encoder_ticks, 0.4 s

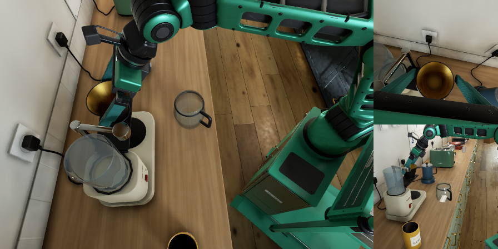R joints -65 24 -39 75 -34 43 16, 808 473 245, 39 45 -80, 76 -65 0, 128. Camera 446 554 697, 31 -33 -89, -75 -66 -2
1314,2320,1603,2902,1664,2533,2233,128

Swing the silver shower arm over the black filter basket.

1281,2258,1592,2909,1681,2593,2222,120
